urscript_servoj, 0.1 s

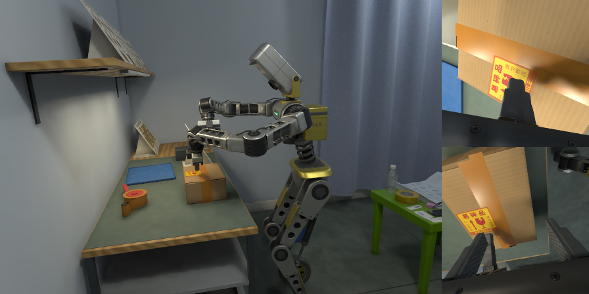R joints 89 14 -76 84 97 -87 150, 453 45 228, -4 32 -95, -99 -16 -1, 83. L joints 75 45 -74 86 99 -72 -134, 520 149 141, 8 -49 -87, -14 86 -49, 0. Torso joints 406. Base. Camera 380 1483 556, 2 -97 -23, -100 0 -6
servoj([1.5621, 0.2463, -1.3339, 1.4583, 1.6898, -1.5133, 2.6240]) # right
rq_move(64) # right
servoj([1.3105, 0.7791, -1.2973, 1.4992, 1.7320, -1.2623, -2.3303]) # left
rq_move(255) # left
set_torso([0.406])
set_base([0.000, 0.000, 0.0000])

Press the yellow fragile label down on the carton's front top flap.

servoj([1.6169, 0.3064, -1.2786, 1.5849, 1.7848, -1.6303, 2.5796]) # right
rq_move(1) # right
servoj([1.3877, 0.6747, -1.3635, 1.4534, 1.6379, -1.3590, -2.2335]) # left
rq_move(254) # left
set_base([0.000, 0.000, -0.0001])
